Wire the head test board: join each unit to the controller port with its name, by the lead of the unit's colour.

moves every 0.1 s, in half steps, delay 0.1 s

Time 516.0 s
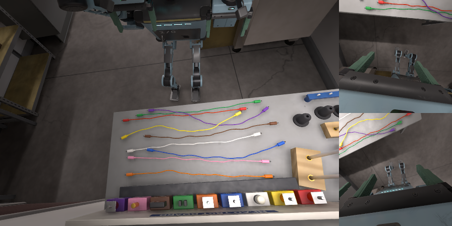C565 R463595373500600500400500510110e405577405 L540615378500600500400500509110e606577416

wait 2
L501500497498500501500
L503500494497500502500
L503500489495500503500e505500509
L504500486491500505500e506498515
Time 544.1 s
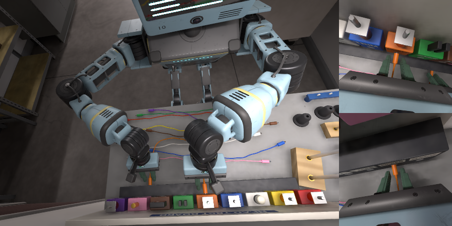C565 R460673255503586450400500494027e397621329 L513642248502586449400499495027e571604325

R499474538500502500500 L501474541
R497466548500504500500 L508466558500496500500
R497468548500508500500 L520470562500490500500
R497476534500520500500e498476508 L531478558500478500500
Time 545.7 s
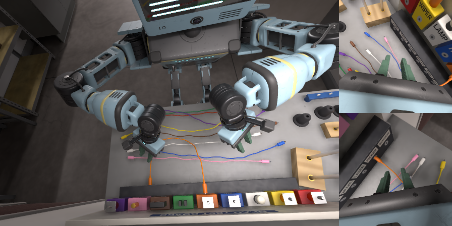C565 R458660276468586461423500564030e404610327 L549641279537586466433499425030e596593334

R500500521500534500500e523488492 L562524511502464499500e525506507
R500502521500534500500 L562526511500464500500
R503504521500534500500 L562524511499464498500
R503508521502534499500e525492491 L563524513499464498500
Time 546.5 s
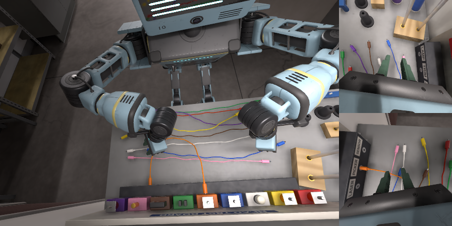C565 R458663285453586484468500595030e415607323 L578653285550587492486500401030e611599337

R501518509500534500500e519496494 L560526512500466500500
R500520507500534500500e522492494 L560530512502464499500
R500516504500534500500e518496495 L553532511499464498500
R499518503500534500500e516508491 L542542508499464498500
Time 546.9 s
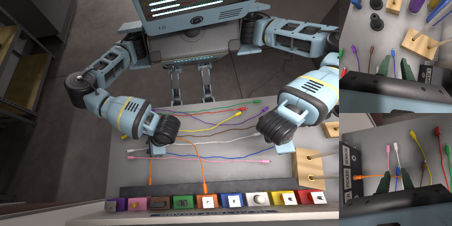C565 R459666286450586495490500599030e418606322 L589658287550587505509500400030e615602339

R499520505500532500500e511512491 L530550508500464500500
R500518504500530500500 L516550507500466500500
R499516503500526500500 L505538504500472500500
R499514503500516500500 L499526503500484500500
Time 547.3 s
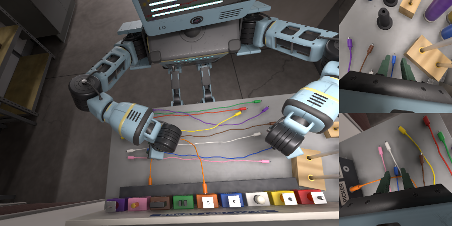C565 R459670287450586508516500599030e421609320 L595669289547586519537500407030e617609337

R500510500 L498514501
R500504500 L498506501500500500500
hold
hold
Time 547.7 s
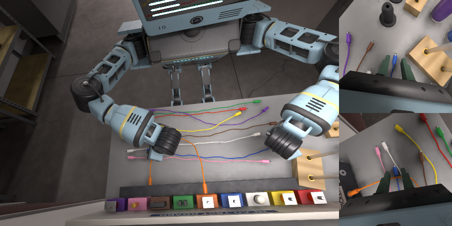C565 R458672287450586509518500598030e421609320 L595671289546586520539500408030e617610337

R500518496500498500493 L495514496500500500496
R497534490499498498500 L494530494
R498534492 L495536496500502500500
R499524494 L499532498
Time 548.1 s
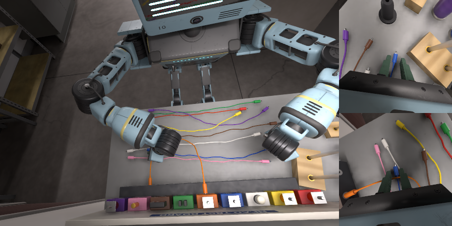C565 R458677286451587508517500599023e421612319 L594676288546586520538500408026e616613335

R499514494 L500526500
R498506489 L500520500
R498504489 L500510500
R500508496
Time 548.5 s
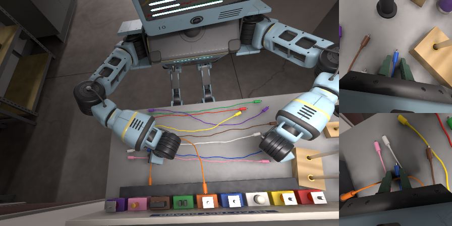C565 R458679284451587508517500599023e421613319 L594680288547586519538500408026e616614335

R500510500 L500502500
R500512500
hold
R500506500
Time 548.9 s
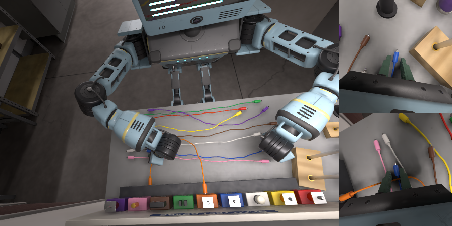C565 R458680284451587508517501599023e421614318 L594680288546587519538500408026e616615335

hold
hold
R500506500502498499477 L500502500500500500474
hold
hold
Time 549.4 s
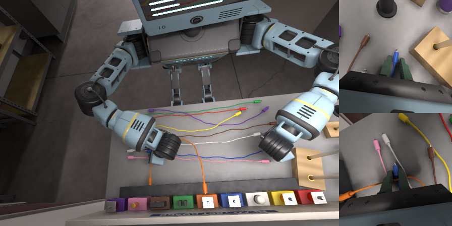C565 R458680284451587508516500599012e422614318 L594680288547587519538499408012e616615335

hold
hold
hold
R501486506500486500500 L499484505500514500500
R504464516500472500500 L495466512501530502500
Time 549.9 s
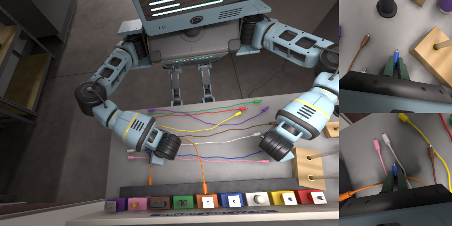C565 R458680284451587508516500599012e422614318 L594680288547586519538499408012e616615335

R509442527500466500500 L492452518500536500500e516464523
R512436537500464500500 L491450521500538500500
R513444543500464500500 L489456525502536499500
R517450550500466500500e487460521 L488460528503536501500
